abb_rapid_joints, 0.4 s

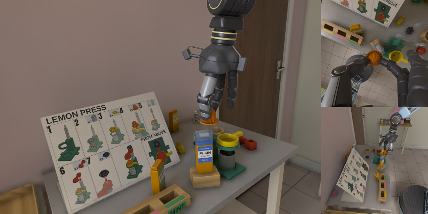R joints -2 12 10 123 6 37 55, 590 128 264, 13 12 -98, 67 -74 -1, 29, tips 0 -27 176, 30 96 176, 0 25 178, -30 95 176. Torso joints 556. Base. Camera 80 383 456, 93 -21 -30, -24 -97 -8
MoveAbsJ [-1.5,11.8,10.2,122.5,5.7,37.3,55.0], vmax, fine, tool0;
g_MoveTo 29.0;
Set_thumb [0.0,-27.2,175.7];
Set_index [30.3,95.9,176.2];
Set_middle [0.0,25.1,177.7];
Set_ring [-30.3,95.0,176.4];
Set_torso [556.3];
Set_base [0.0,0.0,0.0];

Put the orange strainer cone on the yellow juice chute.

MoveAbsJ [-7.6,16.3,-1.5,121.5,0.3,32.3,91.5], vmax, fine, tool0;
g_MoveTo 14.5;
Set_thumb [0.0,-20.1,173.8];
Set_index [30.3,95.8,176.3];
Set_middle [0.0,14.0,174.5];
Set_ring [-30.3,94.6,176.6];
